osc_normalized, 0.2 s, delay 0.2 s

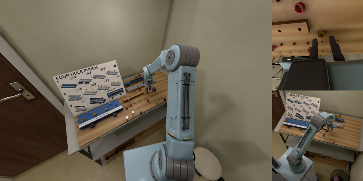R 574 -41 59, 0 1 -100, 45 -89 -1, 29. Head -12 45. Camera 20 168 642, 69 -14 -71, -20 -98 0

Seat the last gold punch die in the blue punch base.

[0.003, -0.003, -0.061, 0.000, 0.000, 0.000, 0.21, 0.000, 0.000]
